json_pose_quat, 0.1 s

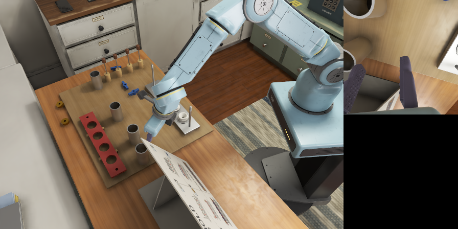R 656 120 968, 21 -13 -97, -53 -85 0, 52. Camera 640 693 1703, -4 -64 -76, -100 7 -2
{"arm": {"position": [0.656, 0.120, 0.968], "rotation": [0.033, 0.953, -0.276, 0.118], "gripper": 0.052}}

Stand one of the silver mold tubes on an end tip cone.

{"arm": {"position": [0.689, 0.155, 0.976], "rotation": [0.043, 0.949, -0.273, 0.155]}}
